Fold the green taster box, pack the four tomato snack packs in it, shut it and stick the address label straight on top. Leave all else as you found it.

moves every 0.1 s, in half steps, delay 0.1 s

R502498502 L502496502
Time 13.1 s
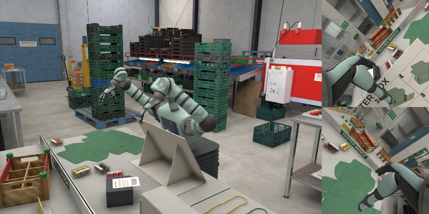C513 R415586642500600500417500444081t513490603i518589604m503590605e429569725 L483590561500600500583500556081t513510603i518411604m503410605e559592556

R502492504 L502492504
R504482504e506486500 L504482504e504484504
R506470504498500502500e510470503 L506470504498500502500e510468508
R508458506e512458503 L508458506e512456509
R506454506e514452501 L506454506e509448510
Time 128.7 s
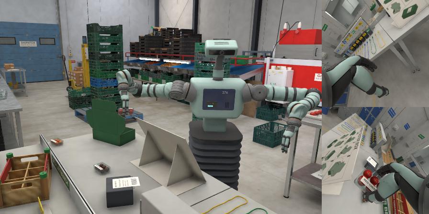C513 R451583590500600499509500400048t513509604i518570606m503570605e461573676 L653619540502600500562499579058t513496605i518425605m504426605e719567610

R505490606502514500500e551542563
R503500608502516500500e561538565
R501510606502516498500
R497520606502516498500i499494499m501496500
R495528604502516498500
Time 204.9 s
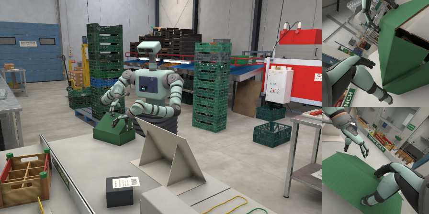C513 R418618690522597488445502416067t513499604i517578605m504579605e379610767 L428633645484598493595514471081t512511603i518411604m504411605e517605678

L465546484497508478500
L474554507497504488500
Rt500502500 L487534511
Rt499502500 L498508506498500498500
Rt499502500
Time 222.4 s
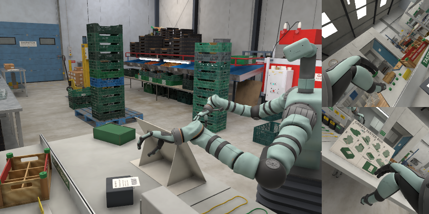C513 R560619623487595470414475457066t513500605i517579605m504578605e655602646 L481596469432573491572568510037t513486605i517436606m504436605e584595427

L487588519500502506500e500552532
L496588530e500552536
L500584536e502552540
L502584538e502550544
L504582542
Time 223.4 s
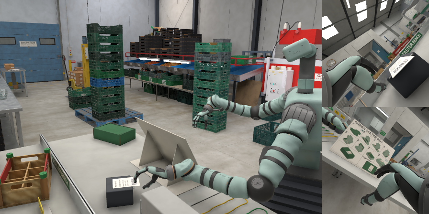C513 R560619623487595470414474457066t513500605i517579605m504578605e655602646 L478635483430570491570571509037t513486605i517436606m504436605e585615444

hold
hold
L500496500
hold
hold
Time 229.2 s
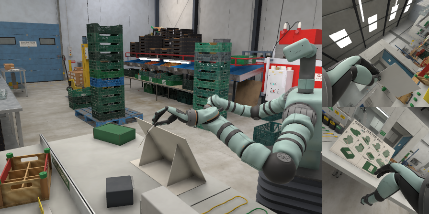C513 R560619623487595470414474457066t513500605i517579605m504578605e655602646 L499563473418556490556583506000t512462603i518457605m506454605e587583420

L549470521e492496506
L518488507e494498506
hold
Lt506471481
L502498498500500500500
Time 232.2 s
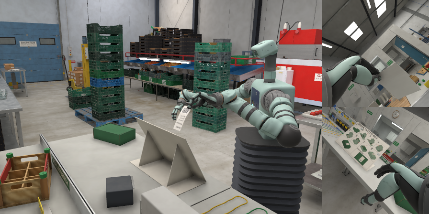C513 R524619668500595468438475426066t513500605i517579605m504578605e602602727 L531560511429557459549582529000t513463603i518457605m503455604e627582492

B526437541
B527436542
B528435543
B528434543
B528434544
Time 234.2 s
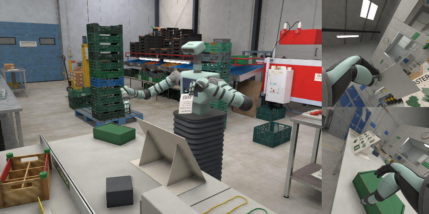C513 R433619703520595475498474403066t513500605i517579605m504578605e458602797 L538560585471557423520582553000t512463603i518458605m503455604e625582631

B524443538
B524444537
B523445536
B521448534
B520451532
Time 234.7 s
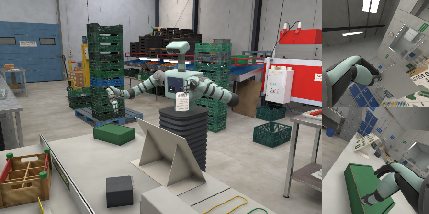C513 R413619702524595478512474404066t513500605i517579605m504578605e423602799 L532560600482557420513582556000t512463603i518458605m503455604e613582658

B520453531
B519455530
B518457528
B516460526
B515463525
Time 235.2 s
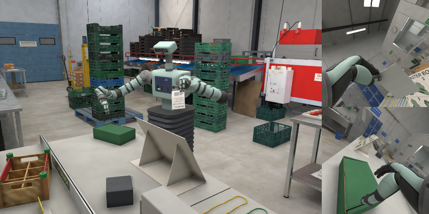C513 R396619699526595481523474406066t513500605i517579605m504578605e396602796 L527560611491557418506582557000t512463603i518458605m503455604e600582678

B514466523
Lt507472484i497529480m502514491 B513468520
B511472518
B510475517
B509478515
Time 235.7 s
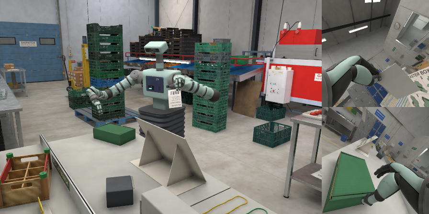C513 R385619696528595483530474408066t513500605i517579605m504578605e378602793 L523560619498557418502582557000t512463603i518458605m503456604e590582690

B507481512
B506484510
B505487508
B504491506
B502494504
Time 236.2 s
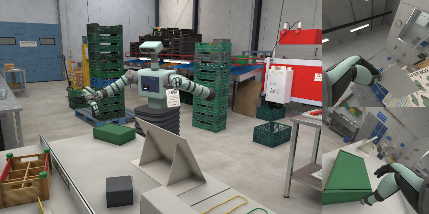C513 R380619694528595484533474409066t513500605i517579605m504578605e369602791 L520560622501557418500582557000t512463603i518458605m503456604e585582696

hold
hold
hold
hold
hold
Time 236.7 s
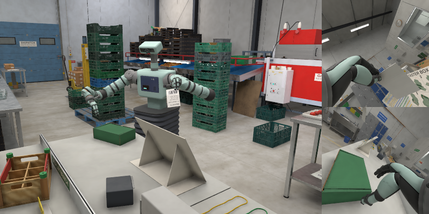C513 R381619694528595484534475409066t513500605i517579605m504578605e368602791 L521560622501557418499582557000t512463603i518458605m503456604e585582697

hold
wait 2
Li497530479
hold
L498496504
L463502512500504502500
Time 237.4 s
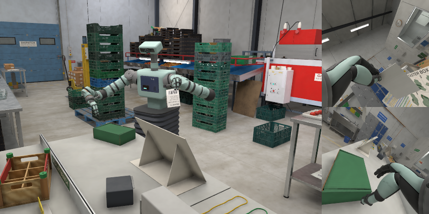C513 R380619694528595484534475409066t513500605i517579605m504578605e368602791 L520560622501557418499582557000t512463603i518458605m503456604e584582697

L423508524500508504500
L400510529500510504500
L396510531502510504500e418530450
L398512535502512504500e416532458
L400516537502512504500e414538468
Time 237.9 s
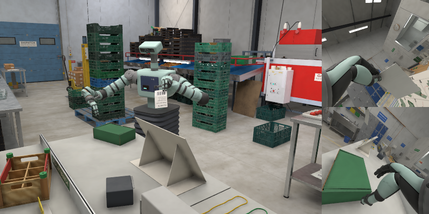C513 R380619693528595484534475409066t513500605i517579605m504578605e368602791 L497563628493558419501582558000t512463603i518458605m503456604e565591684

L404522537500512504500e413538478
L408528539500512506500e421536486
L412536542502512506500e424536494
L414538544502510504500e430534500
L418544546502510504500e436532507
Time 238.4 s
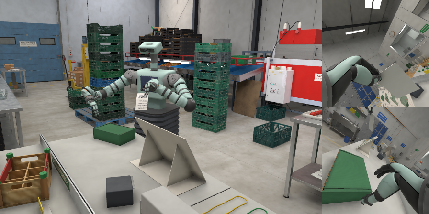C513 R380619694528595484534475409066t513500605i517579605m504578605e368602791 L470572638483558420503581558000t512463603i518458605m503456604e542601680

L421550548502512504500e443532513
L423550550500512506500e447532515
L425552550502512506500e449530517
L429554552502512504500e451528520
L431554557502510504500e453526522
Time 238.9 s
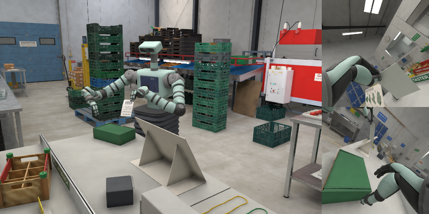C513 R380619694528595484534474409066t513500605i517579605m504578605e368602791 L447587651472557423505581558000t512464603i518458605m503456604e527610685

L433554559502510504500
L435554561502512504500i498530478m502515490
L439556563502512504500e459522528
L441556563502510504500e459520528
L441556565502510506500e458520534
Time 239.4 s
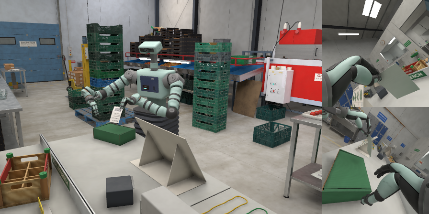C513 R380619694528595484534474409066t513500605i517579605m504578605e368602791 L427603668463557427508581558000t512464603i517458605m503456604e514618693

L443554563502512506500m501514491e460516534
L464534542
L489510517
hold
hold
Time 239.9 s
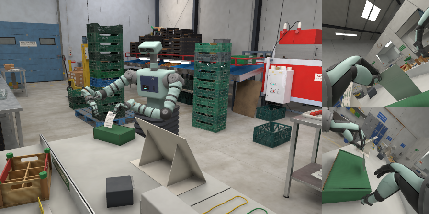C513 R380619694528595484533474409066t513500605i517579605m504578605e368602791 L416613679457556429509581558000t512464604i517458605m504456604e508620699

hold
hold
L504498500
hold
hold
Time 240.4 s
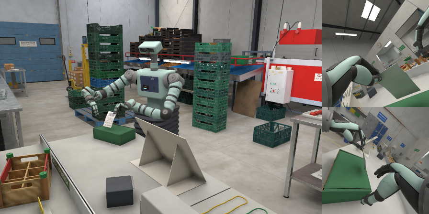C513 R380619694528595484533474409066t513500605i517579605m504578605e368602791 L417613678457556430509581559000t512464604i517458605m504456604e508620698

R521504471i500497500m500499500 L500514492500502500500
R539510440500498500500t500504500i500494500m500495500 L499532486500502502500
R546510428500496500500 L506534498498500504500
R546510428m500495500 L515532515496500504500
R546510430498498502500t500503500 L519530525496500504500e516512509
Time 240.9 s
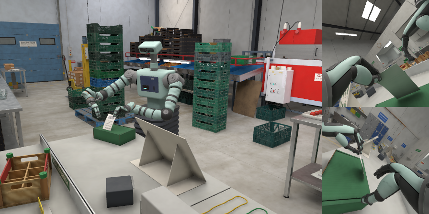C513 R388622681529594485535475410058t513503605i517573605m504574605e374602777 L417620678455554429508581557000t512464604i517458605m504456604e510622700

R547512434i500497500m500499500 L519530527494500504500
R553522445t500511500i500492500m500496499 L517534523492500506500
R558532457t500502500i501500501m500499500 L515536519494500506500
R554544465t500507500i500496501m500497500 L513538517494500504500
R543546472t500497499i500504500m500502500 L509536514494502504500
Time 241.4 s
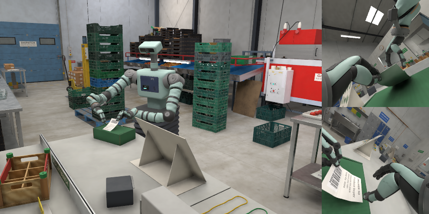C513 R402630666529595484536474410048t513509605i518569606m504571605e386603764 L421629683453548426505585552000t512464604i517458605m504456604e514626704

R527534485t500497500 L506522508
R510520497500500500500
Rt500498500
R500506504
Rt499497500
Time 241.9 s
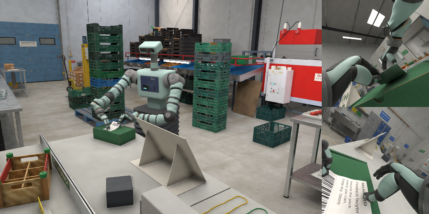C513 R406636663528595485536475410050t513509605i517572605m504572605e389603762 L422634685452546425504586550000t512464604i517458605m504456604e515627705

Rt499496500
hold
Rt499495500
hold
Rt499494500 L498498500
hold
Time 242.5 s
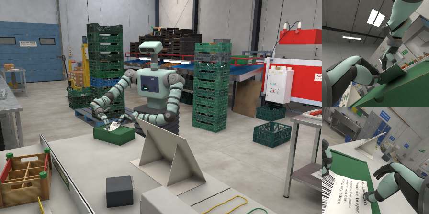C513 R406636663528595485536475410051t513509604i517572605m504572605e389603762 L422634685452546425504586550000t512464604i517459605m504456604e514627705

Rt498493500
hold
hold
Rt499493500 Lt503485494i499517491m500507496
Rt499492500 Lt501500500i500501500m500501500
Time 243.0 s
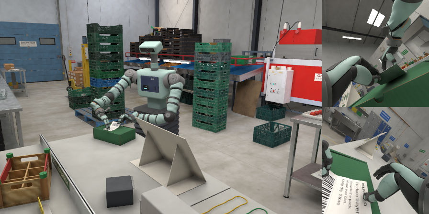C513 R406636663528595485536475410051t513508604i517572605m504572605e389603762 L422634685452546425504586551000t512464604i517458605m503456604e514627705

Lt500501500i500499500m500499500
Lt500501500i500499500m500498500
Lt500502499i500498499m500498499
Rt498491499 Lt501502500i500498500m500497500
Lt501510500i500489499m500491500
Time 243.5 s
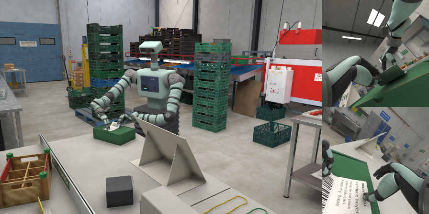C513 R406636663528595485536475410052t513508605i517572605m504572605e389603762 L422634685452546425504586551000t512467603i517456605m503453604e514627705

Lt501516500i500486500m500487501
Lt501517500m500490501
R500506504t498491500 Lt502516500
Lt503511500
Rt499491500 Lt503506500
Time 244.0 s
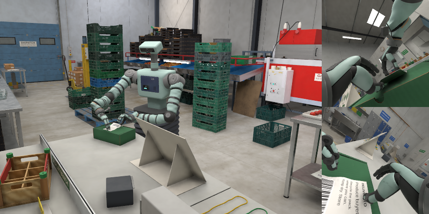C513 R406636663528595485536475410053t512506605i517572605m504572605e389603762 L422634685452546425504586551031t512485603i517442605m503442605e514627705

Lt501498501
R500510504 Lt500495501
L506498506496502494500t500493501
L515496515493510484500t500494500e517488475
L521496519491516476500t499495500e526482463
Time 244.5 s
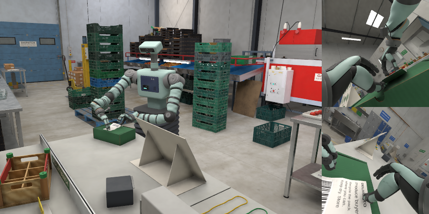C513 R406636663528595485536475410055t516505605i517572605m504572605e389603761 L423634686452547426511587548027t514481605i517442605m503442605e516626703

Rt495494499 L525496523489516473500e528480465
R500510504t491497499 L528496531493512480500
Rt489500500 L532494542497506490500t497500500
R498510504496498500500t488502500 L528494539t496501500
Rt487503500 L513498519t499502500
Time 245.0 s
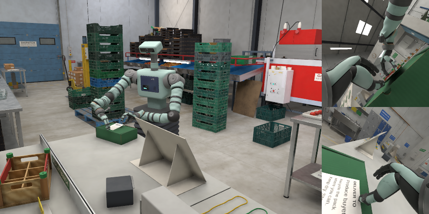C513 R407636663529595485536475410059t519500604i517572605m504572605e389603761 L430633695453550427528587542024t512478605i517442605m503442605e523625700

Rt486504499
Rt486505499
R498510500t486506499
Rt486506499
Rt487507499
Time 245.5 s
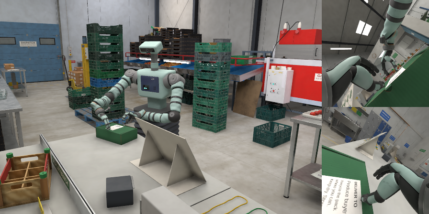C513 R407636663529595485536475410057t514503604i517572605m504572605e389603761 L430633695453550427528587541026t512480605i517442605m503442605e523625701

Rt487507499
L498500498
Rt490506499
Rt491506500
Rt493505500
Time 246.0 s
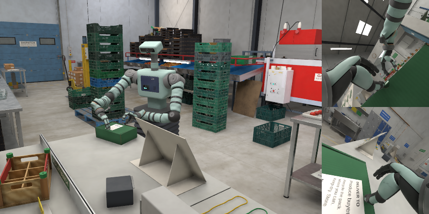C513 R406636663528595485536475410052t509507604i517572605m504572605e389603762 L430634695453550427528587541026t512480605i517442605m503442605e523625701

hold
Rt495503500
Rt496502500
R502504502498502500500t498501500 L506500502500502500500
R505490510498506498500t500499500 L520504509500508500500
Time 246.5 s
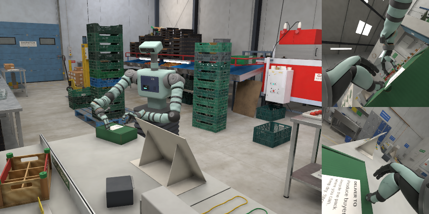C513 R406636663528595485535475410049t506511604i517572605m504572605e389604762 L430634696452550428528587541026t512480605i517442605m503442605e523625700

R509482514498506498500t502498500 L523514513500508500500
R509488512498504500500t505497501 L514528509e510500499
R505500510t506497500 L502528500500502500500
R502508506 L492516492
R505510510 L491506488
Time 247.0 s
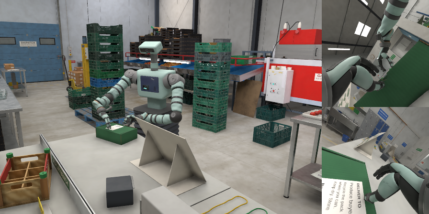C513 R408635665528595483532474409052t511508604i517572605m504572605e387606766 L432640696449550430530587540026t512480605i517442605m503442605e526625700

R517506525t501499500
R528502537
R532502542 Lt501500500
R530502542t502496500
R530502540
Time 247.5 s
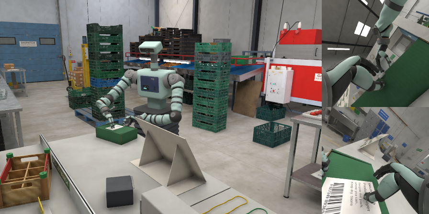C513 R414636674527595483532474409051t512509604i517572605m504572605e385611774 L432640695449550430530586540026t513480605i517442605m503442605e526625699

R530502540t502496500
R530502542
R530502542t502496501
R530502540
R524492531 L504492506
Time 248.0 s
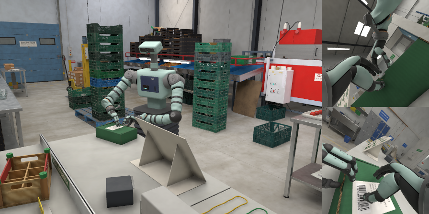C513 R421636685527595483532474409053t513507605i517572605m504572605e384616782 L432640695449550430530586541026t513480605i517442605m503442605e525625699

R513468517t501496500 L513484517
R495450512t499500500 L521466519
R477448527500502500500t499502499 L524436509502502498500e515484479
R462458540500504502500 L531432490506508492500
R452470546500508506500e472490543 L542456464511516487500
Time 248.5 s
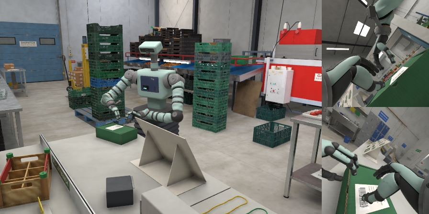C513 R417626691526595482531474408054t513506604i517572605m504572605e377612787 L437629697449554433534584542026t513480605i517442605m503442605e531621695

R449480549502512508500 L551478449515520483500
R451486550501514510500 L555490443517520481500
R451488550501516510500 L555494441517520481500e577390444
R449488549501516512500 L555494441515520481500e572376454
R447488549501516512500 L553494441515520481500
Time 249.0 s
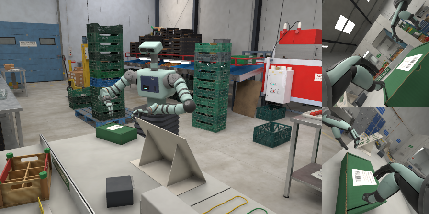C513 R403622704515597480520477405053t513506604i517572605m504572605e370609801 L452627682449572453556569545026t513480605i517442605m503442605e553594679

R447488551501516510500 L551494441517520481500
R447488549501516510500 L553494443517520481500
R447488549501516512500e489484552 L553494443517520479500
R460490540501512510500e494490542 L542494454515516483500
R481494521 L521494477508508492500
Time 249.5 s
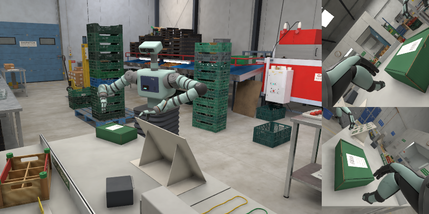C513 R388620717502598479508479403053t513506604i517572605m504572605e366605816 L466626667456586474575551542026t513480605i517442605m503442605e568566681

L506498496
hold
L500498502
hold
hold
L502496506
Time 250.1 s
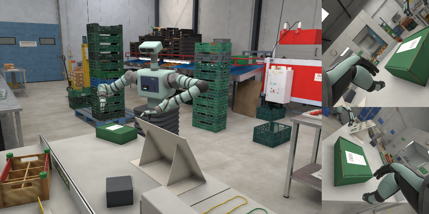C513 R387620718502598480508480402053t513506604i517572605m504572605e366604817 L467626666456587476576550542026t513480605i517442605m503442605e569565681

L502496506
hold
hold
hold
hold
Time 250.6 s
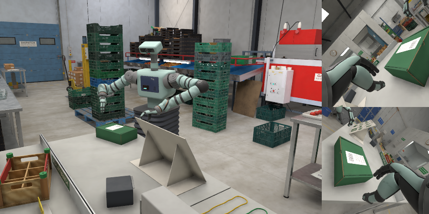C513 R387620718502598480508480402053t513506604i517572605m504572605e366604816 L467626666456587476576550542026t513480605i517442605m503442605e569565681

hold
hold
hold
hold
hold
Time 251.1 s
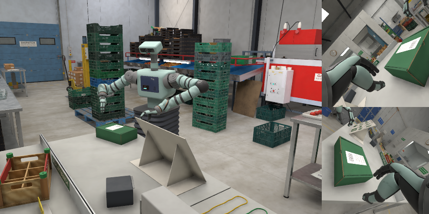C513 R387620718502598480508480402053t513506604i517572605m504572605e366604816 L467626666456587476576550542026t513480605i517442605m503442605e569565681

done
